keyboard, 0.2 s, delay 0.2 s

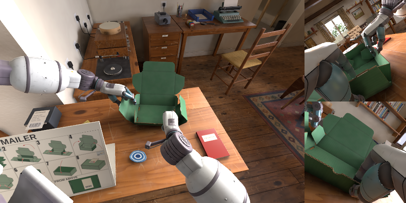R 78 608 378, 3 92 38, 10 -38 92, 0, tips 21 49 153, 25 66 155, 9 55 79. L -129 570 487, 47 88 -3, -88 47 5, 28, tips 21 -24 153, 22 -92 154, 9 -54 93. Base. Head 29 48. Camera 1437, 0 75 66, 100 0 0

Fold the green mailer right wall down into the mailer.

L> d16 r7 x1
